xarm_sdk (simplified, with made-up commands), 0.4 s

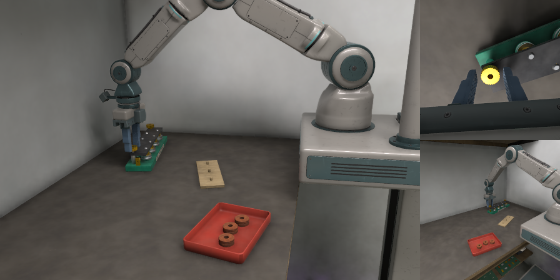R 665 52 878, 1 -1 -100, -12 -99 0, 38. Base. Camera 169 1090 1252, 23 -92 -31, -97 -23 -3
arm.set_servo_cartesian([664.7, 52.3, 878.2, 179.7, -0.4, -7.1])
arm.set_gripper_position(297)
base.move(0.0, 0.0, 0.0)

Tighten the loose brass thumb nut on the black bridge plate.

arm.set_servo_cartesian([664.1, 51.8, 877.7, 179.7, 0.1, 46.4])
